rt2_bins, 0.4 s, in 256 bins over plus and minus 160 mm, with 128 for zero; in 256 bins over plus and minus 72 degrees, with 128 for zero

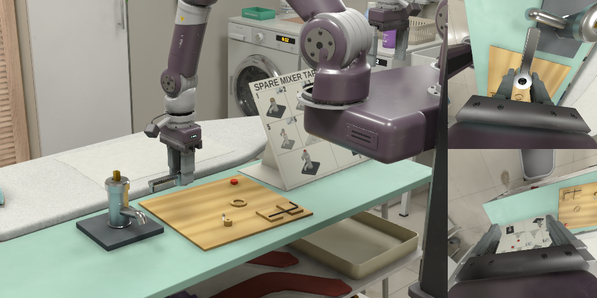R 309 -229 1220, 0 0 -100, 0 100 0, 94. L 418 295 1001, 0 0 -100, 100 7 0, 35. Base. Camera -834 1079 1621, 76 -55 -35, -58 -81 0

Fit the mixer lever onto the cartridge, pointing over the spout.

0 128 128 128 128 128 128 0 146 153 158 128 128 180 255 128 128 128
